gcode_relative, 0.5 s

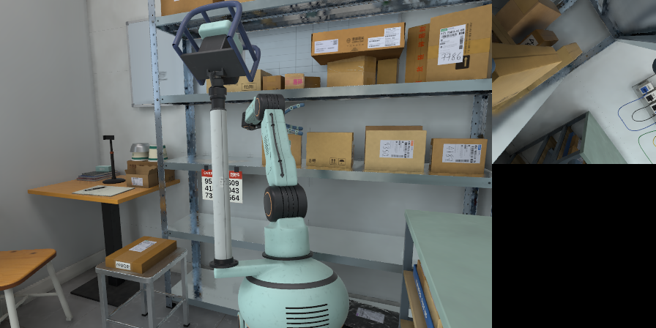R 447 -191 1144, -29 -96 -5, -89 24 39, 142, tips 0 -82 147, 71 41 146, -71 41 147. Base. Camera -970 233 1169, 98 -11 -15, -11 -99 -2

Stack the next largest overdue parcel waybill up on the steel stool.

M100 (base) 79.8 -43.8 0.0
